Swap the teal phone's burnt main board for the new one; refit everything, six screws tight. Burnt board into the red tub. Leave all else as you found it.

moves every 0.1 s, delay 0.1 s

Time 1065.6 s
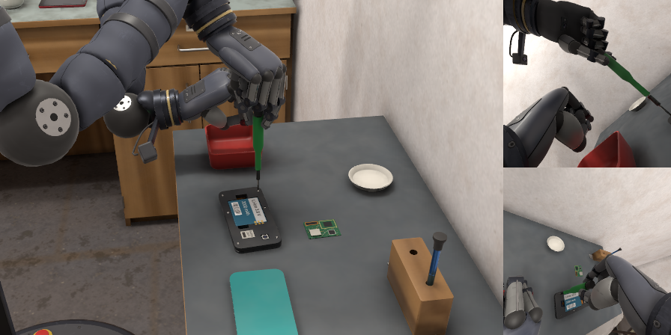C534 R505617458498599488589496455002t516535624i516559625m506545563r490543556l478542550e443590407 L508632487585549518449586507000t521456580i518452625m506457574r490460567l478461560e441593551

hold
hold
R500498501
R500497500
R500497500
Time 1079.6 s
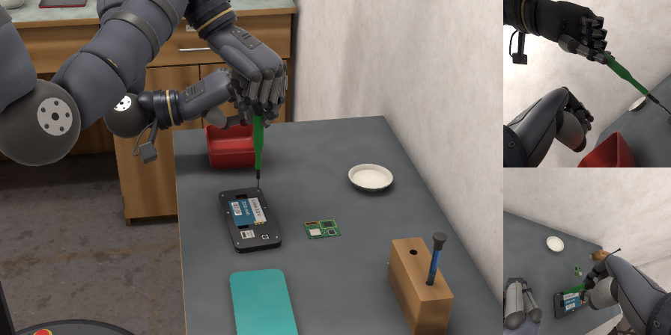C534 R505617458498599488589496455002t515535624i516559625m506545563r490543556l478542550e444589407 L508632486585549518449586507000t521456580i518452625m506457574r490460567l478461560e441593551

hold
hold
hold
hold
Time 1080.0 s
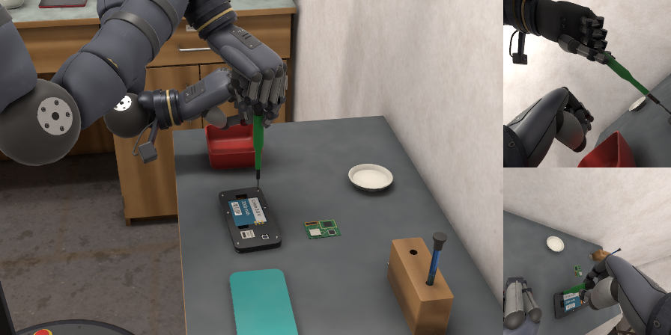C534 R505617458498599488589496455002t515535624i516559625m506545563r490543556l478542550e444589407 L508632487585549518449586507000t521456580i518452625m506457574r490460567l478461560e441593551

hold
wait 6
R500501500
R500502500
R500502500
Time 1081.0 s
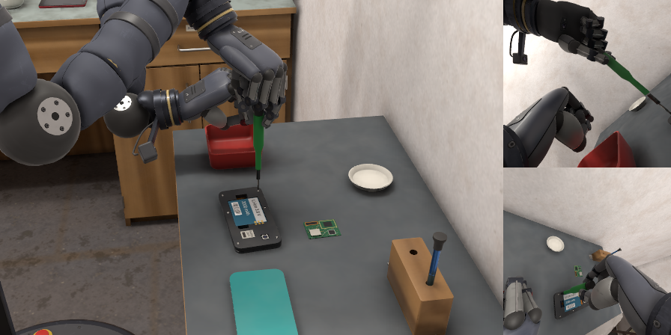C534 R506617458498599488589496455002t515535624i516559625m506545563r490543556l478542550e444589407 L508632487585549518449586507000t521456580i518452625m506457574r490460567l478461560e441593551

R500502500
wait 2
R500502500
hold
R499503500
R499503500500499500500
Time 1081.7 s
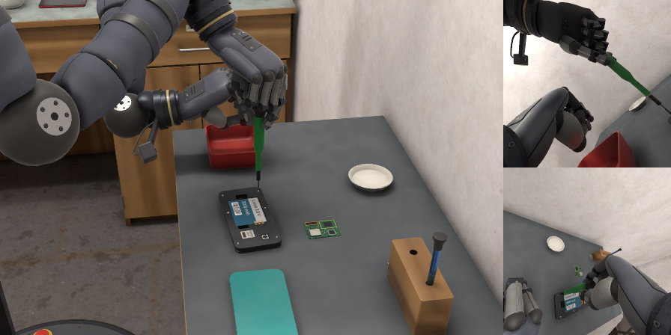C534 R506618458499599488589496455002t515535624i516559625m506545563r490543556l478542550e444589407 L508632487585549518449586507000t521456580i518452625m506457574r490460567l478461560e441593551

R499503500500493500500
R499503499500486501500
R499503498500477501500e500494471
R499503498500469500500
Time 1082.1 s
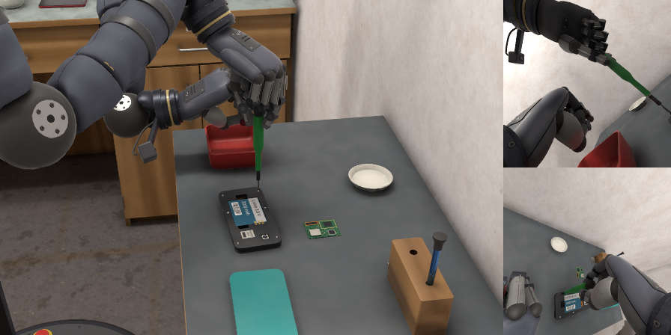C534 R505618458500599488595496469002t515535624i516559625m506545563r490543556l478542550e443588401 L508632487585549518449586507000t521456580i518452625m506457574r490460567l478461560e441593551

R499503498500466500500
R499503499500466500500
R499503499500466501500t503518494
R499503499500466501500e503478464
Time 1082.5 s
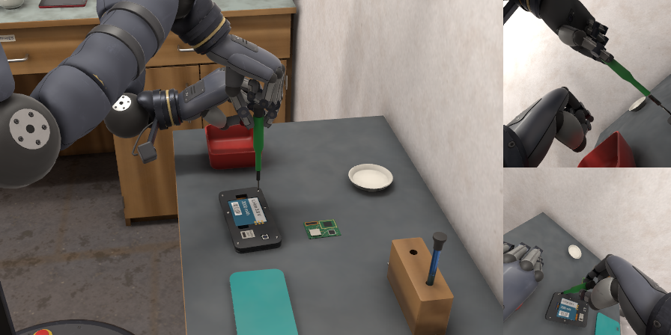C534 R505618458506599489599496517002t515535624i516559625m506545563r490543556l478542550e443583385 L508632486585549518449586507000t521456580i518452625m506457574r490460567l478461560e441593551

R500503499500465501500
R500503499501466500500
R500503498501473500500
R500503498500481501500
